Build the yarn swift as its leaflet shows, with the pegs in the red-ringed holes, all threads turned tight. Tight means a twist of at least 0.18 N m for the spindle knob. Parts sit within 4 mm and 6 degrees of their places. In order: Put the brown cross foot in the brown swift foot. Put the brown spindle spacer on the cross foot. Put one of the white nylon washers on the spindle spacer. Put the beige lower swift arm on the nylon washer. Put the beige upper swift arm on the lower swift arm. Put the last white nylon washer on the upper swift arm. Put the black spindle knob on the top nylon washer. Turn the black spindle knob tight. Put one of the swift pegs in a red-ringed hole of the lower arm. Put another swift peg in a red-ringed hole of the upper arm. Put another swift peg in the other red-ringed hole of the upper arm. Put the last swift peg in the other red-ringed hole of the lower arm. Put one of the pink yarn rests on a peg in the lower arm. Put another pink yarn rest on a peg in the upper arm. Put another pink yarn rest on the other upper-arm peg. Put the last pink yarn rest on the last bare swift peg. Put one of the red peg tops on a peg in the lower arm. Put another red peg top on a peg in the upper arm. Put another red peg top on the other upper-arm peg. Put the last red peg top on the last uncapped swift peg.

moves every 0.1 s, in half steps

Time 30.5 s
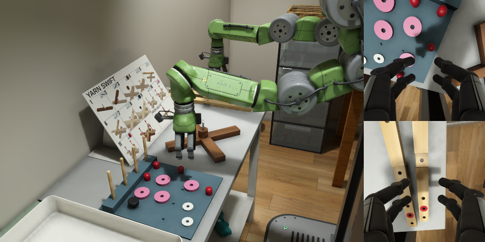C530 R536656607500600500548500588051t518466647i518534646m482534646r482466646e597582560 L499650459500600500509500600034t519525647i518475647m482475647r482525647e574597445

Re497494501 L506522388500470500500e514512477
L501522390498472499500
L496520397497476501500
L493518411497480501500
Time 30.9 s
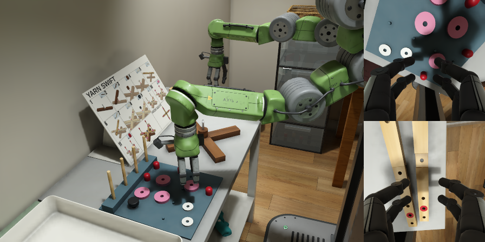C530 R536656607500600500548500588051t518466647i518534646m482534646r482466646e597581560 L499655436500600501489499599034t519525647i518475647m482475647r482525647e576599440

L494512434497486501500
L496508458
L498502480
L500500494
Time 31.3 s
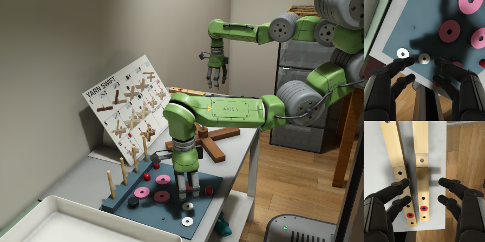C530 R536656607500600500548500588051t518466647i518534646m482534646r482466646e597581560 L498657425500600500482500598034t519525647i518475647m482475647r482525647e574599438

hold
L502498501500500500500
hold
L502502501t500497500i500503500m500503500r500497500
L502516501t500496499i500505499m500505499r500495499
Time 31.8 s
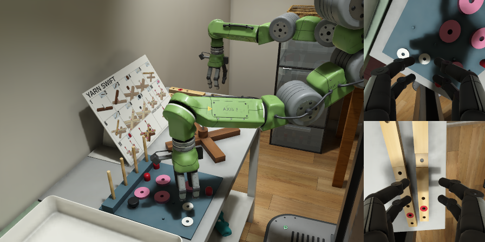C530 R536656607500600500548500588051t518466647i518534646m482534646r482466646e597581560 L498658425500600500482500598033t519524647i518475647m482475647r482525647e574599438

L502534501t500489496i500515495m500516495r500484495
L504548501t500498499i500503499m500504499r500496499
L504554499t500502501i500498501m500498501r500502501
L504548499
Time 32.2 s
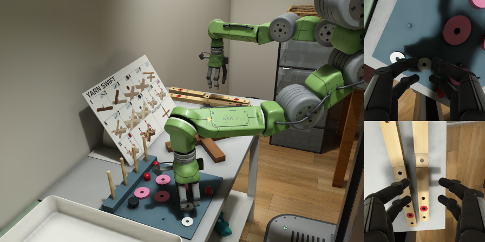C530 R536656607500600500548500588051t518466647i518534646m482534646r482466646e597581560 L498667426500600500482500598021t519519645i518482645m482483645r482517645e574602438

L503534499
L502518501
hold
hold
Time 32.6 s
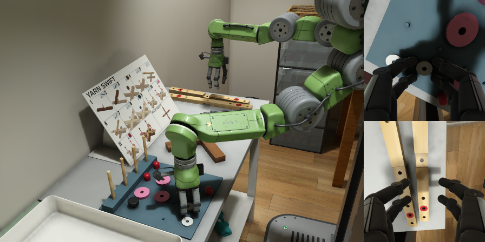C530 R536656607500600500548500588051t518466647i518534646m482534646r482466646e597581560 L498672426500600500483500598027t519522646i518479646m482479646r482521646e574603438

Lr500501500
Lt500498500i500502500m500502500r500498500
Lt500495500i500504500m500505500r500496500
hold
Lt500495500i500504500r500496500
Lt500495500i500504500m500505500r500496500
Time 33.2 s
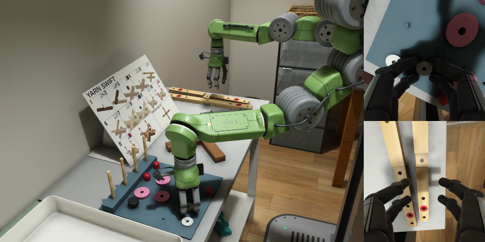C530 R536656607500600500548500588051t518466647i518534646m482534646r482466646e596581560 L498672426500600500483500598020t519517646i518482646m482482646r482518646e574603438

Li500504500r500496500
Lt500495500i500504500m500504500r500496500
Lt500495500i500504500m500505500r500496500
Li500504500r500496500
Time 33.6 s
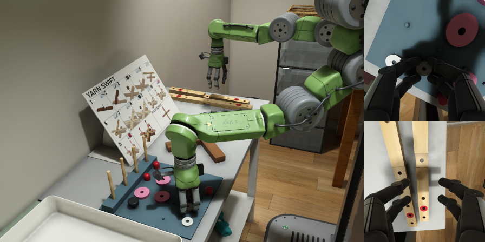C530 R536656607500600500548500588051t518466647i518534646m482534646r482466646e596581560 L498672426500600500483500598010t519512646i518486646m482486646r482513646e574603438

Lt500495500i500504500m500505500r500496500
Lt500495500i500504500m500505500r500496500
Lt500495500i500505500m500505500r500496500
Li500505500m500506500r500495500
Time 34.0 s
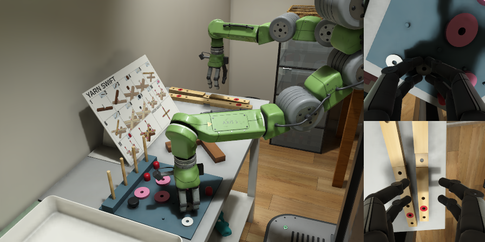C530 R536656607500600500548500588051t518466647i518534646m482534646r482466646e596581560 L498671426500600500483500598000t519507647i518491647m482490647r482509647e574603438

Li500505500m500506500r500495500
Lt500496498i500505498m500506498r500496498
Lt500491496i500510495m500511495r500490495
Lt500488495i500515493m500515492r500486493
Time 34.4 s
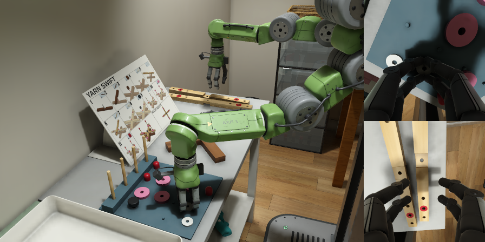C530 R536656607500600500548500588051t518466647i518534646m482534646r482466646e596581560 L498671426500600500483500598000t519504646i518492647m482494646r482507646e574603438

hold
hold
L504500499
L504494499
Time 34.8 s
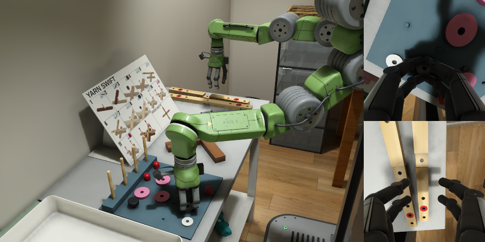C530 R536656607500600500548500588051t518466647i518534646m482534646r482466646e596581560 L498671426500600500483500598000t519503646i518492647m482495646r482506646e574603438

L503488499
L502480501
L504476512500502500500
L508476531500504500500
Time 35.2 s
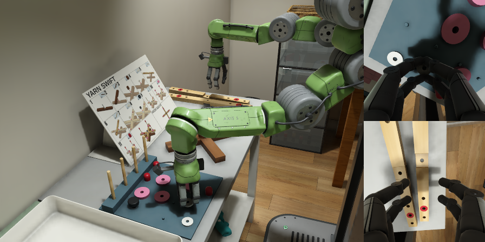C530 R536656607500600500548500588051t518466647i518534646m482534646r482466646e597581560 L498667428500600500483500599000t519503646i518492647m482495646r482506646e575602438

L512474555500512500500
L515472577500522500500
L519472591501528498500
L518472600501532498500
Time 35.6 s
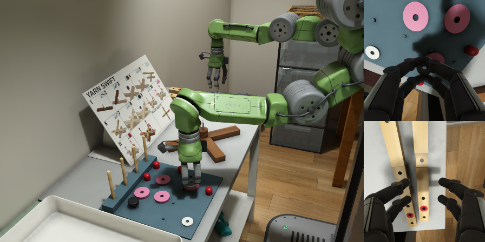C530 R536656607500600500548500588051t518466647i518534646m482534646r482466646e597581560 L502662444500600499500501600000t519503646i518492647m482495646r482506646e579601441

L519472602502532501500
L519472602502532501500
L521474603503532499500
L519474602501532498500
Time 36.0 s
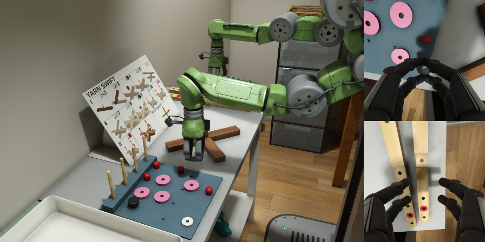C530 R536656607500600500548500588051t518466647i518534646m482534646r482466646e596581560 L506656466500600499524501597000t519503646i518492647m482495646r482506646e580598445

L519474602501532498500
L519474602503532499500
L520474600503532499500
L520472600502532501500
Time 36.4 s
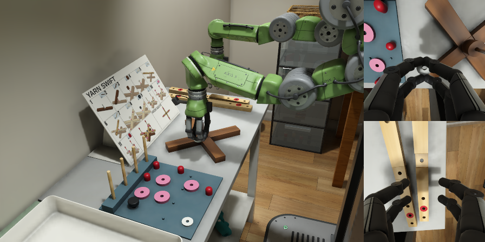C530 R536656607500600500548500588051t518466647i518534646m482534646r482466646e597581560 L509651486500600499543501590000t519503646i518492647m482495646r482506646e577595450

L519472602502532501500
L520474600503532499500
L518476589501528498500
L516480576500522500500
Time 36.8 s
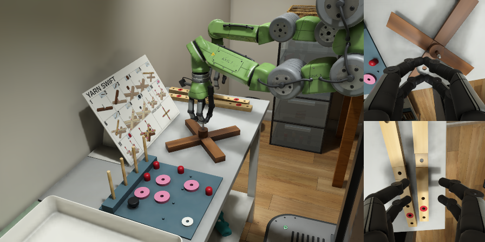C530 R536656607500600500548500588051t518466647i518534646m482534646r482466646e597581560 L513646507500600499563501578000t519503646i518492647m482495646r482506646e573591459

L512484557502512501500
L509490535503506499500
L504494514
L501498503502500501500
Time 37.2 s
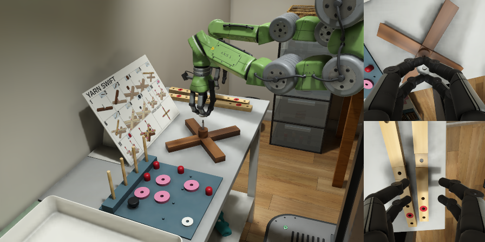C530 R536656607500600500548500588051t518466647i518534646m482534646r482466646e597581560 L515644516500600499567500574000t519503646i518492647m482495646r482506646e571589464

L501498498
hold
hold
hold
R501514496t500505500i500495500m500496500r500504500e497514501 L501510496e497498501
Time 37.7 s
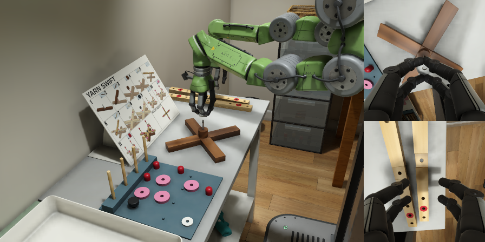C530 R536656607500600500548500588051t518466647i518534646m482534646r482466646e597581560 L515644516500600500567500574000t519503646i518492647m482495646r482506646e571589464

R502530494e497512501 L501520496e498510499
R502540494t500505500m500495500r500504500 L501522496
R499540496t500503500i500497500m500496500r500504500 L501516496
R499536496t500504499i500495499m500496499r500504499 L501514498
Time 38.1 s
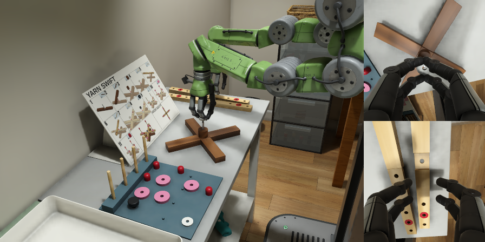C530 R536662606500600500548500588042t518471647i518529646m482530646r482469646e596584560 L514648516500600500567500574000t519503646i518492647m482495646r482506646e571591463

R501528496t500510497i500487497m500488497r500513497 L503514499
R503522499t500501500i500499500m500499500r500501500 L503514499
R503520499t500497501i500503501r500499501 L501516496
R501520498m500505502r500495502 L501526496
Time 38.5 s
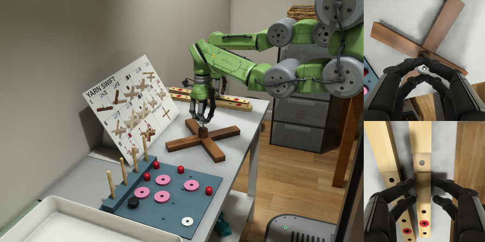C530 R536669606500600500548500588033t518475646i518524646m482525645r482475645e595586561 L515651516500600500567500574000t519503646i518492647m482495646r482506646e571593463

R501518496 L501536498
R501510498 L501536498
L503528499
L503514499
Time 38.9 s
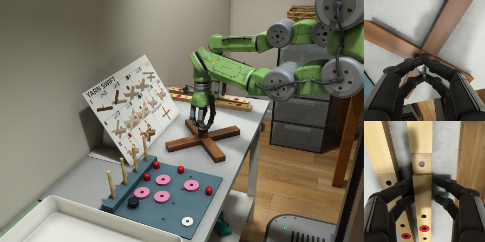C530 R536672606500600499548501588039t518473647i518527646m482527646r482474646e595587561 L514658516500600500567500574000t519503646i518492647m482495646r482506646e571595463

L501504498
Rr500498501
hold
Rt500503500i500498500m500497500r500502500 Lt499492495
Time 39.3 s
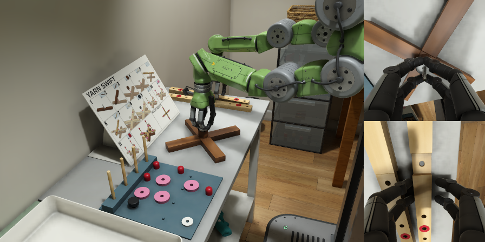C530 R536672606500600499548501588039t518473647i518527646m482527647r482473647e595587561 L514659516500600500567500574000t519503646i518492647m482495646r482506646e571595463

Rt500509500i500492500m500492500r500508500 Lt499498497i500508495m500505496r500494496
Rt500512500i500488500m500488500r500512500 Lt499509500i500496499m500493500r500506500
Rt500499500i500489500m500489500r500511500 Lt499517501i500487500m500485501r500514501
Rt500511495i500484494m500483493r500516494 Lt500516501i500486501m500485502r500515501
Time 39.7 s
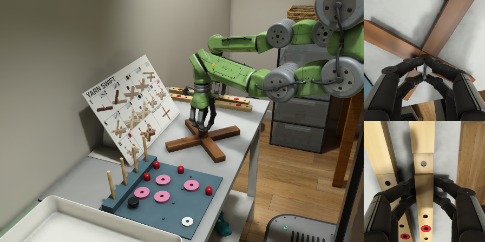C530 R536672606500600500548500588028t518478648i518522648m482522648r482478648e595587561 L514659515500600500567500574006t518511646i518489646m482490645r482511646e571595463

Rt500524488i500467482m500466482r500533482 Lm500489501
Rt500535481i500457472m500456471r500546470 Lr500505500
R501498498t500533482i500458473r500544471 Lt500501500
R501496498t500532483m500457473r500544472
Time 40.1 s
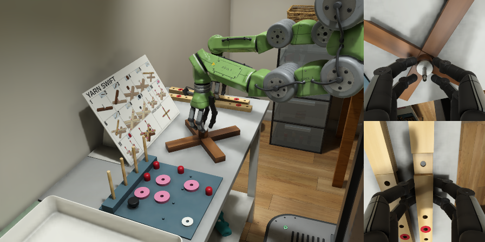C530 R536672606500600500548500588025t518479646i518520646m482520646r482479646e595587561 L514659516500600500567500574027t519522647i518479647m482479647r482521647e571595463

R503486499i500458474r500543473
R503472499 L503500499
R501460498
R501454496
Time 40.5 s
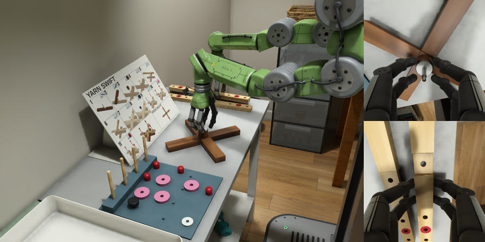C530 R536669606500600500548500588025t518479645i518520646m482520646r482480646e596586560 L515659516500600500567500574027t519522647i518478647m482479647r482521647e572596463

R501458496 L501496496
R501466498 L501492496
R501480498 L501478496
L500462494500498500500
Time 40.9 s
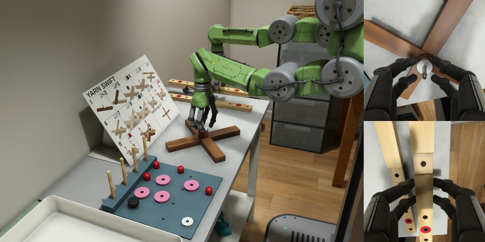C530 R536661606500600500548500588025t518479645i518520646m482520646r482480646e596583560 L515657515500600500567500574027t519522647i518478647m482479647r482521647e572595463

L498442480500490500500
L496430463500484500500
L492438433500476500500
L486456408500472500500
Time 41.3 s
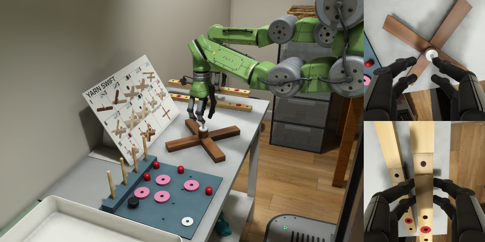C530 R536661606500600499548500588025t518479645i518520646m482520646r482480646e596583560 L514646510499600500561500579027t519522647i518478647m482479647r482521647e574590459

Re497498501 L484476395499470497500e516498461
L485492393499468497500
L483506392498468499500
L485514393498470499500
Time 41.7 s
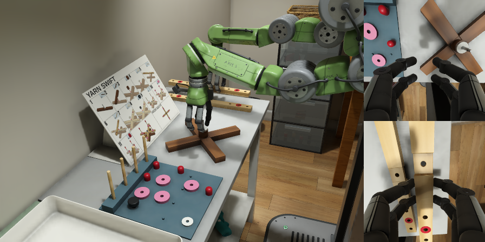C530 R536661606500600499548500588025t518479645i518520646m482520646r482480646e596583560 L510642489500600501541499591027t519522647i518478647m482479647r482521647e578590450

L487518394498470499500
L486520395497470501500
R503496499 L484522395497470501500
L484522395499470502500
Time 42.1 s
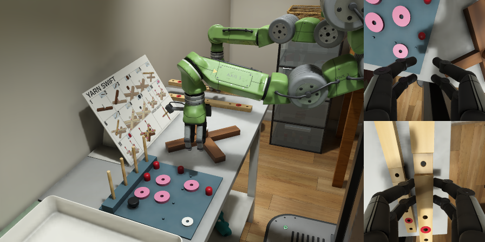C530 R536661606500600499548500588025t518479645i518520646m482520646r482480646e596583560 L506646464500600500517500598027t519522647i518478647m482479647r482521647e580592445

L487522394500470500500
L486520395498470499500
L484520395497470501500
L486520395497470501500
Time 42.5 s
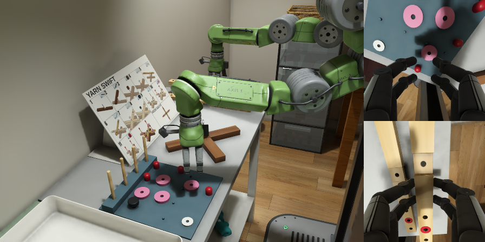C530 R536661606500600500548500588025t518479645i518520646m482520646r482480646e596583560 L503651444501600501498499600027t519522647i518478647m482479647r482521647e579593441

L484520395497470501500
L485520399499470502500
L486518406499474502500
Rt500531484i500458473m500457472 L488516419497482501500
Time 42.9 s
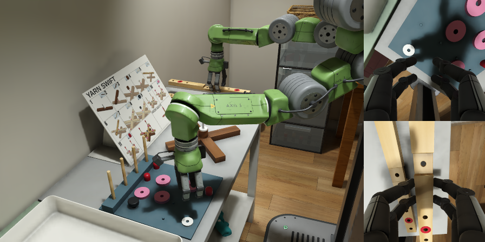C530 R536661606500600500548500588025t518479645i518520646m482520646r482480646e596583560 L499656420500600501474499597027t519522647i518478647m482479647r482521647e574594437

L491510442497490501500
L494506462
L500502481
hold
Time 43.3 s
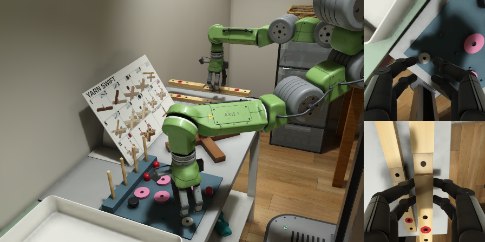C530 R536661606500600500548500588025t518479645i518520646m482520646r482479646e596583560 L498658411500600500470500595027t519522647i518478647m482479647r482521647e571594434

hold
hold
L500498500500498500500
hold
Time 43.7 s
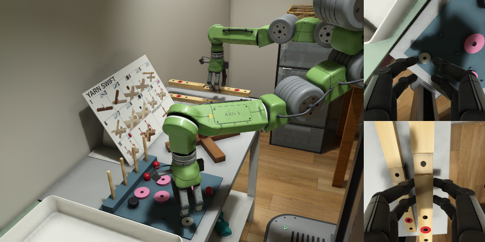C530 R536661606500600500548500588025t518479645i518520646m482520646r482479646e596583560 L498658411500600500469500595027t519522647i518478647m482479647r482521647e572594434

R501488498 L500498500500500500500
R501468498502496501500e503500497
R503448499502488501500e504496495
R505434498500476500500e503488497
